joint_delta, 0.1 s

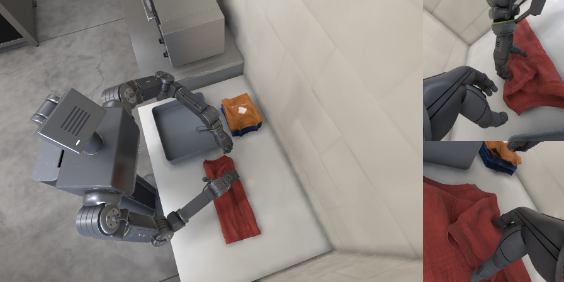R joints 16 7 -38 86 -155 62 163, 466 12 23, -3 -4 -100, 62 78 -5, 81, tips 13 -10 103, 18 88 105, 3 90 105, -10 90 102, -24 88 86. L joints 21 48 -41 114 54 -58 -8, 444 152 127, 0 0 -100, -62 79 0, 39, tips 13 -14 104, 18 -65 105, 4 -66 105, -11 -66 102, -23 -67 92. Torso joints 837. Base. Camera 441 -277 1208, -4 40 -92, 100 -1 -5

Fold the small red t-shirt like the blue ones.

R495504501507500502501500t500500500i500501499m500500500r500500500l501501499 Lt500500500i500500500m500501500r500500500l500500500 B500500500
